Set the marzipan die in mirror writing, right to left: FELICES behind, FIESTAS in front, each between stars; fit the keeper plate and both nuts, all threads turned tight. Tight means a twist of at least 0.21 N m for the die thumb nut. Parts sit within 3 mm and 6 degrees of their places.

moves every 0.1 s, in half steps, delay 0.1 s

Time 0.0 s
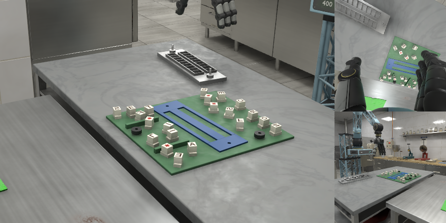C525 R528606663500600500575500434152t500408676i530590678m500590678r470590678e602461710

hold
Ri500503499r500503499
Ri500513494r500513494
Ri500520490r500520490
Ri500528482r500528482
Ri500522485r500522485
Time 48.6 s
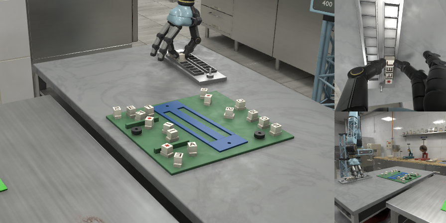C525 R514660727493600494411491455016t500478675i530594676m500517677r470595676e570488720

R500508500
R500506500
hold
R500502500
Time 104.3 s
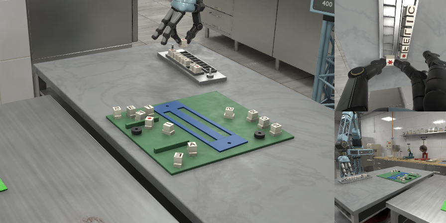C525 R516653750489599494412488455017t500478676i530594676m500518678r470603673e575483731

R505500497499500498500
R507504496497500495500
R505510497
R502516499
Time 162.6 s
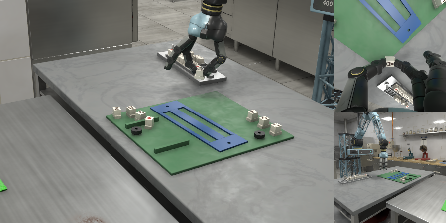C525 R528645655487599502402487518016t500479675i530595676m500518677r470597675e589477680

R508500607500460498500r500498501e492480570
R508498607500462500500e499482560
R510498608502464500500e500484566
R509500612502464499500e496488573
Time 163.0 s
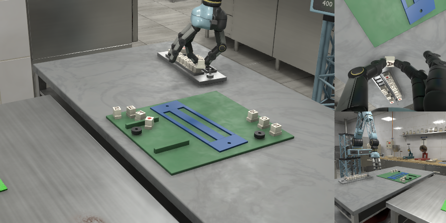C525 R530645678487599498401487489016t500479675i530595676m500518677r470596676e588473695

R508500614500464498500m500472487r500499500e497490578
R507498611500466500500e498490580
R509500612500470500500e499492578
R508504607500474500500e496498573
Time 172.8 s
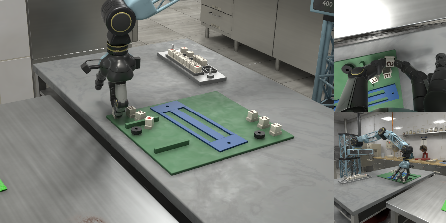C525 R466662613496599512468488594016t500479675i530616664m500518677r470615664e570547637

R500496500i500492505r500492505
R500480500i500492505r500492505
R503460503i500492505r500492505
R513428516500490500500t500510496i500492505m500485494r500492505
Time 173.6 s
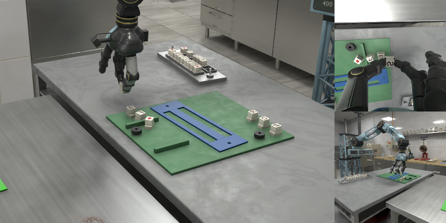C525 R474645624493599510450488586017t500479675i530598675m500518678r470598675e578521640

R569498596502454499500t500510497r500498501
R573496603500448500500
R575496610500442500500
R577498610502440499500t500509497i500499500m500487495r500498500
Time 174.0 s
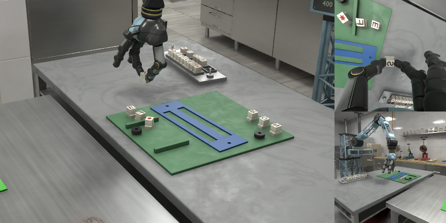C525 R490645646489599506421488560017t500479676i530597676m500518678r470596676e583500652

R577498610502438499500t500508497
R574498607500438498500i500499500m500488496r500499500
R569498602500442498500t500507498i500498500m500489496
R565498595500448498500
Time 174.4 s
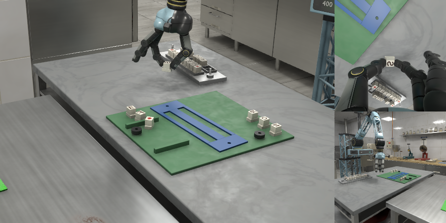C525 R506645669487599502403487519017t500478676i530595676m500519678r470594676e584484674

R561498586500452498500
R557498583500458498500m500490496
R553500582500460498500m500490497e505472580
R553500582500462498500t500507498m500491497e508474574
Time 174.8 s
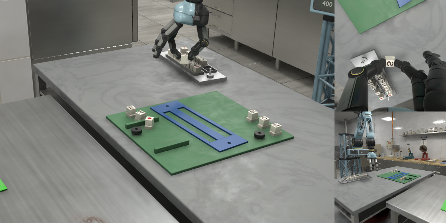C525 R519645687487599498402487485017t500478676i530594676m500519678r470594676e585476693

R557500583500464498500e511476571
R558500587500466500500t500506498e511478569
R558506587500468500500m500492497e508484566
R550516572500476498500t500505498e497494559
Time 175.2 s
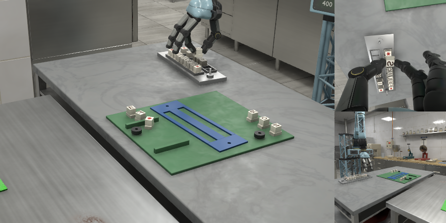C525 R531645705488599495409487460017t500478676i530594676m500519678r470594676e588471709

R533532548500488498500i500501500r500501500e482512545
R516536525i500502500e475520527
R508526508t500506498i500501500e479516511
R501512502t500507498m500490497e489508503
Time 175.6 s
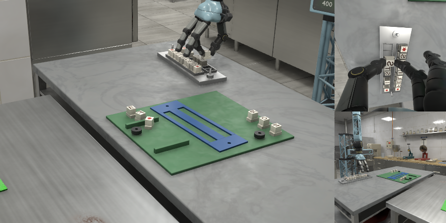C525 R536651712489599494412488455018t500478676i530596676m500519678r470596676e584474716

Ri500499500r500499500e496504499
hold
hold
hold
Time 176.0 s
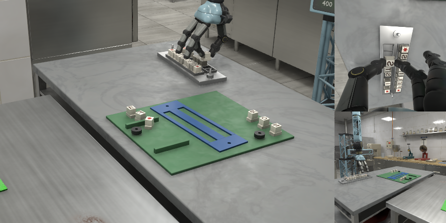C525 R536652712489599495411488455017t500478676i530595676m500519678r470594676e583474716

Rt500506498m500492497
Rt500505498
Ri500501500m500493497r500502499
Ri500502499
R500502498t500506498m500492497
R503508495500498498500t500507497m500489496
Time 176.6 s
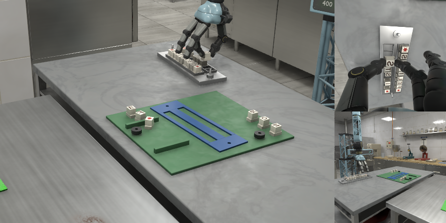C525 R536652712489599495411488455018t500478676i530596675m500519678r470596676e583474716

R503512495501498496500t500509497i500499501m500486495
R503516497r500499501
R500518500t500509497i500498501m500485495
R502520500
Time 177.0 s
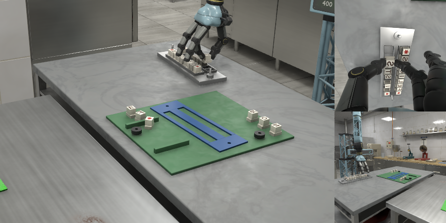C525 R537655711491599495412490454017t500479675i530596676m500519678r470596676e580477715

R500518500m500486495
R500514500r500499500
R500512500
R500510500t500508497m500488496
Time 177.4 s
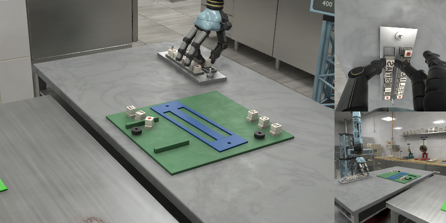C525 R537659711491599495412490454017t500479675i530595676m500519678r470595676e577480716

R500510500
R500508500
hold
R500500500
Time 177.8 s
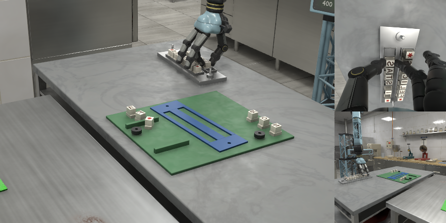C525 R537661711491599495412490454017t500479675i530595676m500519678r470594676e576481716

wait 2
R500500500t500504499m500494498
Rt500501500m500499500
Rt500499500m500501500
hold
Rt500499500m500500499
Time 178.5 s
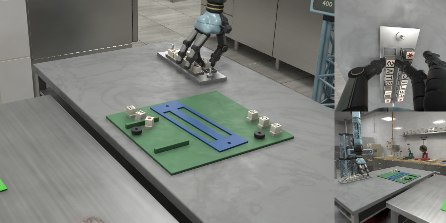C525 R537661711491599495412489454020t500477676i530595676m500521678r470594676e576481716

Rt500499500m500501500
Rt500495500m500504500
Rm500504500
Ri500506497m500504500r500506497
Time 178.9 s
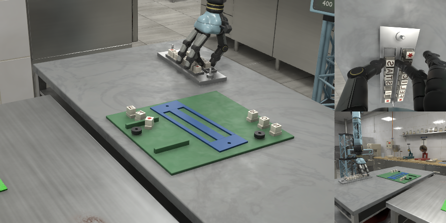C525 R537661711491599495412489454025t500475676i530595676m500523678r470594676e576481716

Rt500499500i500516491r500518491
Ri500517491r500520489
Ri500516490r500519488
Ri500513491r500512491
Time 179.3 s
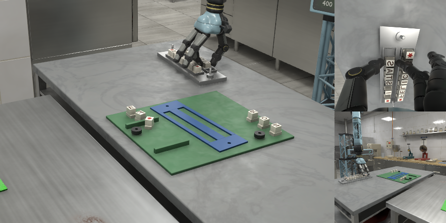C525 R537661711491599495412489454030t500473676i530610668m500525678r470611668e576481716

Ri500511492r500509493
R500498500
R500494500r500502498
R500486500i500501499r500501499
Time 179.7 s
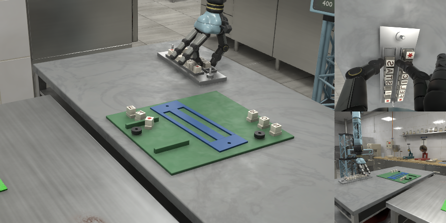C525 R537660711491599495412489454030t500473676i530622659m500526678r470622659e576480716

R500476500i500501499r500502498
R495460486500506500500i500502498
R486438459500520500500t500499500e548460450
R476434432500534500500r500501499e550462432
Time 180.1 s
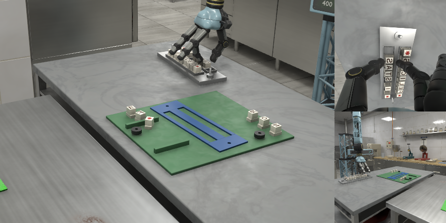C525 R536654709490599495410489458030t500473676i530623658m500526678r470624658e583474711

R470462416500542500500e530486421
R465490411500546498500e509508416
R465502411500548498500e501516416
R467498411500550500500e504518419
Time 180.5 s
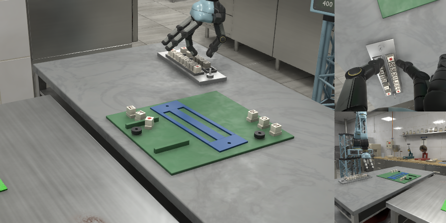C525 R529647691490599498401490488030t500472676i530624657m500526678r470624657e587474694

R468498414500552502500e505520423
R468500415501554502500e507522423
R468500415502554500500
R470500416500554500500
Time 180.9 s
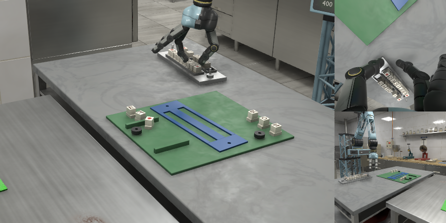C525 R522646673490599503404489528031t500472676i530624657m500526678r470624657e588479677

R466500413500558502500
R465500411501562502500
R463500404502564500500
R459500393500570500500
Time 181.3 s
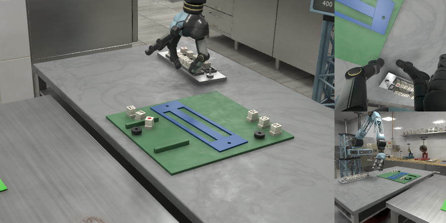C525 R514646654492599507426489567031t500472676i530624657m500526678r470624657e592488655

R455500385500576500500
R452502380502576500500
R450502378501574502500
R450500378500570502500
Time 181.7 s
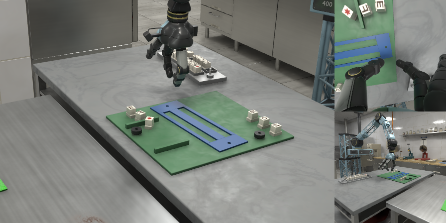C525 R504646629498599512473488596031t500472676i530624657m500526678r470624657e594506635

R451500382500564500500
R455506392500552500500
R460514405500540502500
R473526437498522501500
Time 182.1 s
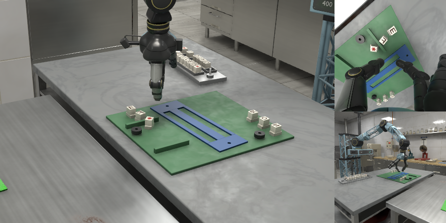C525 R494646604503599513517487598031t500472676i530624657m500526678r470624657e590527626

R483536469
R490532489
R494520499
R500508502
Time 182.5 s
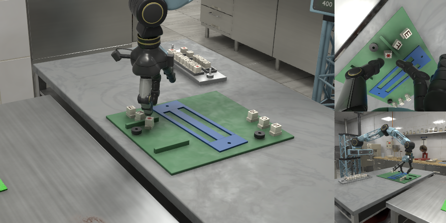C525 R491653597503599512523487597031t500472676i530624657m500526678r470624657e587534625

hold
hold
R496510501
R493524502
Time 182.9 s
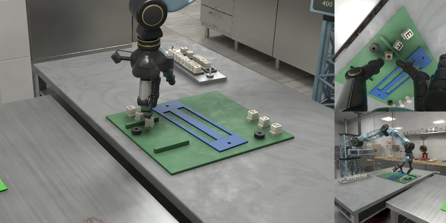C525 R491653597503599512523488597031t500472676i530624657m500526678r470624657e587535625

R495536503
R498538501
R500530500
R500518500
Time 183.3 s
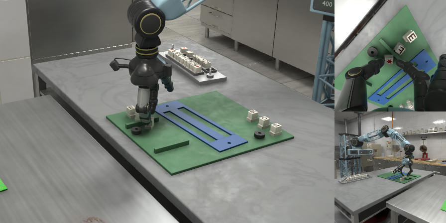C525 R490661598503599512523488597031t500472676i530624657m500526678r470624657e585540625

hold
hold
Rt500502500m500498500
Rt500505500m500495500
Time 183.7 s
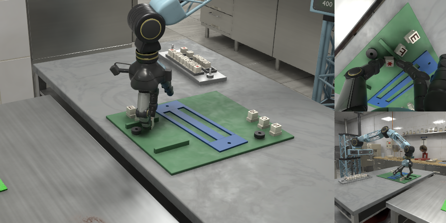C525 R490662598503599512523488597030t500472676i530624657m500525678r470624657e585540625

Rm500495500
Rt500505500m500495500
Rt500505500m500495500
Rt500506498i500498501m500491497r500498501
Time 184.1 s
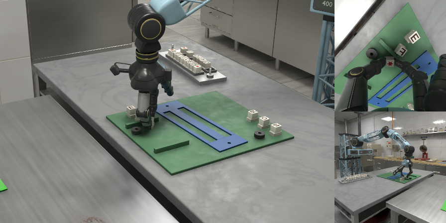C525 R490662598503599512523488597020t500477676i530624657m500521678r470624657e585540625

Rt500514494i500494505m500477490r500493506
Rt500522490i500493506m500467483r500493506
Rt500519492i500492506m500471486r500492506
Ri500492506r500492506
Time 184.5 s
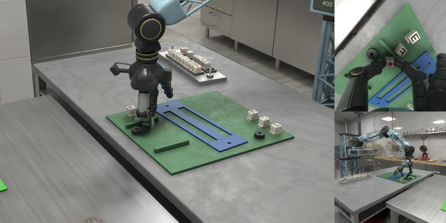C525 R490662598503599512523488597016t500479675i530618663m500518677r470617663e585540625

Rt500519492i500492506r500492506
Ri500492505m500471486r500492505
R502496500i500492505r500492505
R502482500i500492505r500492505
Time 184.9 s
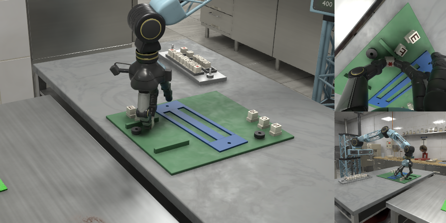C525 R490662598503599512523488597016t500479675i530607670m500518677r470607670e585540625

R501460502502498500500i500492505r500492505
R508428518502486500500i500492504r500492504
R519408540500470500500
R532430568500458500500i500496502r500496502
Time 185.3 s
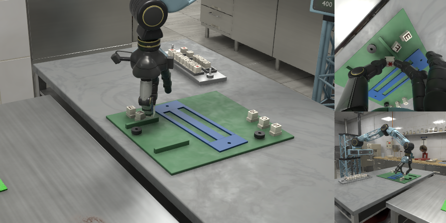C525 R492648602501599512512488599016t500479675i530598675m500518677r470598675e589527626

R542470593500450498500i500496502r500496502
R549496609502440499500
R551496616502430500500
R554496619502426500500
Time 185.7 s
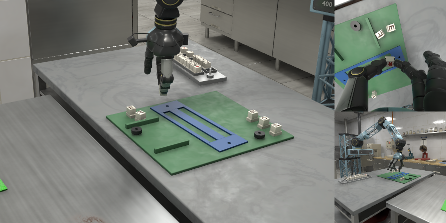C525 R502645624495599511468488594016t500479675i530595676m500518677r470595676e595505636

R553496617502424499500
R551498614502422499500
R550498612500422498500
R547498607500426498500
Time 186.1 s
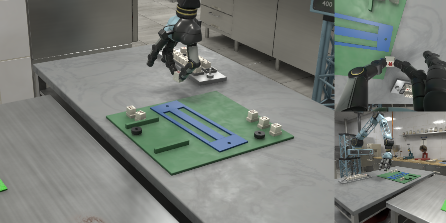C525 R513645648490599507421487561016t500479675i530595676m500518677r470594677e594487655

R542498595500436498500
R538498586500442498500
R537498584500444500500
R534498585500448500500e490468586
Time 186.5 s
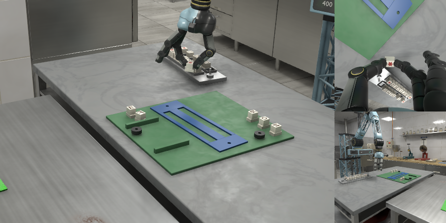C525 R522644668487599502403487518016t500479675i530595677m500518677r470594677e591477676

R536498586500450498500e495474577
R537498584500450498500e496478573
R536498586500452498500e497480576
R537500588500454500500e499482578
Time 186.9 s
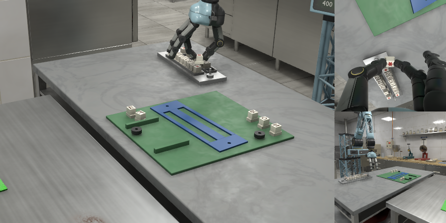C525 R530644686488599498403487481016t500479675i530595677m500518677r470594677e590472693

R539504590500458500500e498486580
R539508590500462498500e494492579
R529520571500474498500e484504564
R516536541
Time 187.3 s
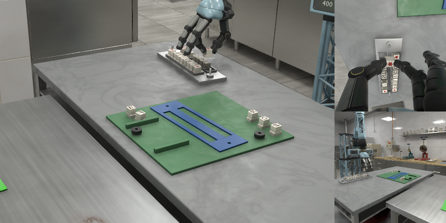C525 R538646704489599495411487456016t500479675i530595677m500518677r470594677e589470709

R508534517
R503522505
R502508500
hold
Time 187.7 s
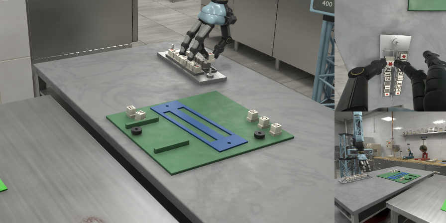C525 R539652706489599495411488455016t500479675i530595677m500518677r470594677e584473712

hold
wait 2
R500504498
R501508496500500498500
R503508495503500497500
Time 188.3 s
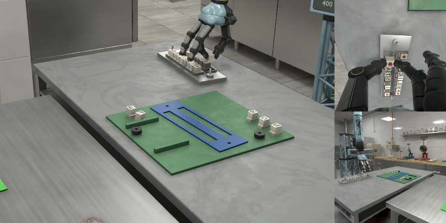C525 R539652706489599495411488455016t500479675i530595677m500518677r470594677e584474712

R503506495
R503510497500498498500
R500516500
R498520501500500500500
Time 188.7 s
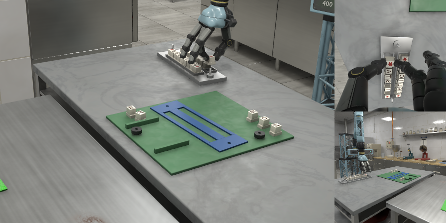C525 R540654705491600496412490454016t500479675i530595677m500518677r470594677e582476710

R500520500
R502516500
R500512502
R498510500
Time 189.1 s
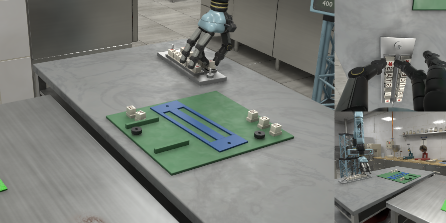C525 R540658705491600496411490455016t500479675i530595677m500518677r470594677e579479710

R500510498
R500508500
R500506500
hold
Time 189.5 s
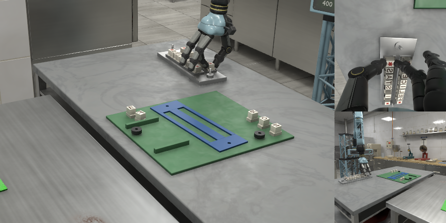C525 R540660705491600496411490455016t500479675i530595677m500518677r470594677e577480711

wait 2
Rt500510496m500485494
Rt500499500m500499500
Rm500501500
hold
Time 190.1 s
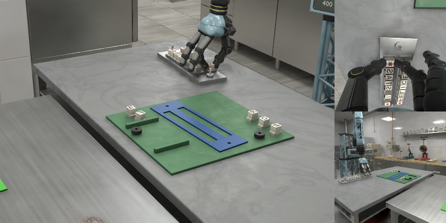C525 R540660705491600496411490455019t500477675i530595677m500520678r470594677e577480711

Rt500499500
Rm500500499
Rt500496500m500503500
Rm500504500
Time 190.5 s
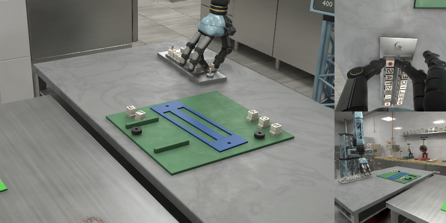C525 R540660705491600496411490455022t500476675i530595677m500521677r470594677e577480711

Rm500503500
Ri500515492m500502500r500515492
Rt500499500i500517491r500517491
Ri500517490m500501500r500517490
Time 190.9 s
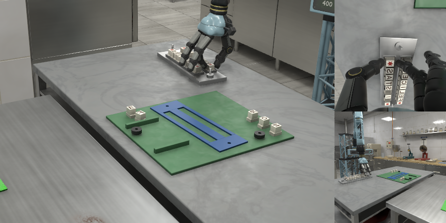C525 R540660705491600496411490455027t500473675i530605671m500524677r470605671e577480711

Rt500499500i500516489r500516489
Ri500513490r500513490
R500498500i500510492r500510491
R500494500i500505496
